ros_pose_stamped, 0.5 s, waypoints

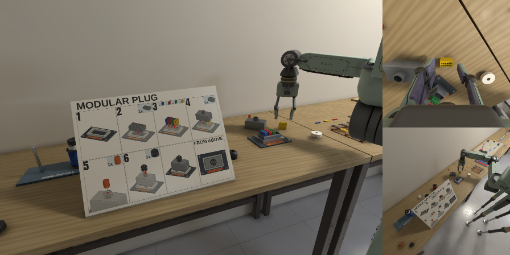R 690 -164 71, 0 0 -100, -67 -74 0, 50. Base. Camera -14 495 390, 88 -26 -38, -30 -95 -5
pose: {position: {x: 0.6896, y: -0.1643, z: 0.0712}, orientation: {x: 0.932, y: -0.362, z: 0.001, w: 0.001}}
gripper: {position: 0.0497}
base: {forward: 0.0000, left: 0.0000, turn_left: 0.000}

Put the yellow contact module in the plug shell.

pose: {position: {x: 0.6870, y: -0.1631, z: 0.0447}, orientation: {x: 0.934, y: -0.356, z: 0.000, w: 0.001}}
gripper: {position: 0.0288}
base: {forward: 0.0002, left: -0.0001, turn_left: 0.000}
